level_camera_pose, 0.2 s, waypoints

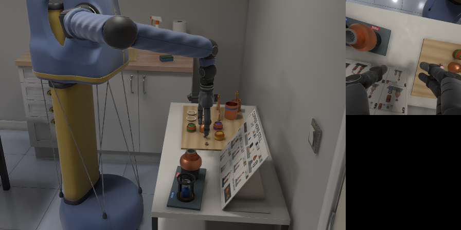R 160 812 1582, 1 100 -1, -5 1 100, 81, tips 0 -52 177, 15 51 178, -15 51 178. Base. Camera 994, 1 43 90, 100 -2 0
R540703646501600499495501600081t500500500i500500500m500500500 B500500500

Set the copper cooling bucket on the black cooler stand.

R546704658501600500492500600081
